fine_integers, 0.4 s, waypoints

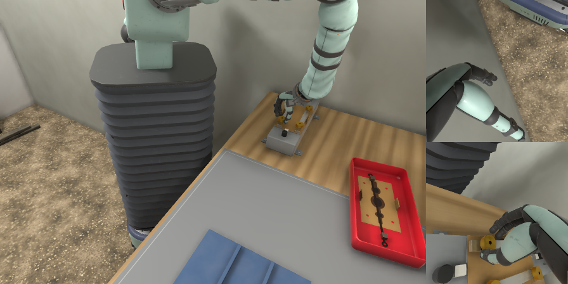R 376 -186 840, 1 1 -100, -20 98 1, 29, tips 13 18 105, 20 59 105, 5 60 105. L -101 383 500, -68 30 -67, -70 0 71, 81, tips 13 10 103, 18 -89 104, 3 -89 105. Base. Camera -2 -906 1366, 15 75 -64, 98 -17 3
37628,-18592,84012,-3145,31159,184,2858,1303,1847,10465,2010,5929,10496,531,6002,10546,-10131,38345,50033,17163,-19437,-10508,8060,1272,1028,10333,1780,-8899,10427,344,-8949,10526,0,0,0

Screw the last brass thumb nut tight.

37426,-19003,83913,-17097,26347,33,2808,1277,1893,10459,2008,5937,10494,535,5969,10574,-10218,38304,50010,17157,-19435,-10524,8060,1268,1027,10333,1784,-8897,10428,344,-8946,10526,13,4,5
